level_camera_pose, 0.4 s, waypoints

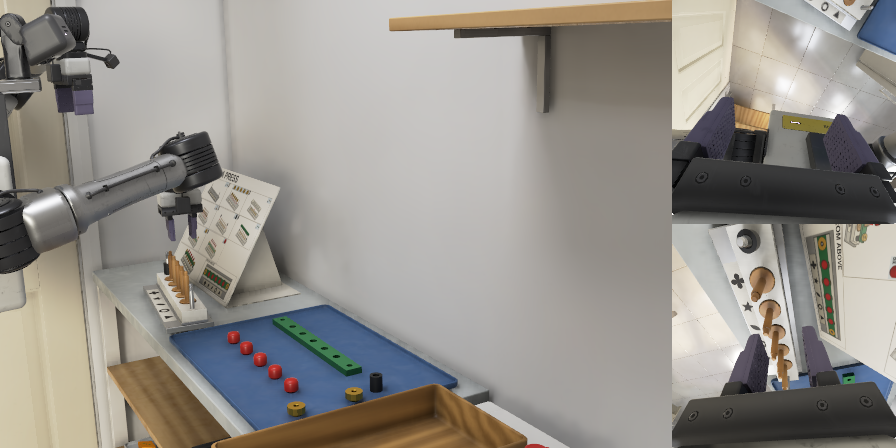R -375 436 1851, 0 100 1, 93 0 37, 38. L -561 128 1746, 0 100 0, 60 0 -80, 94. Base. Camera 596, -1 22 97, 100 3 0
R406609713500600501593500537038 L360532686500600500560500420094 B500500500

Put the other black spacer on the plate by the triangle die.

R430608682500600500592500540038
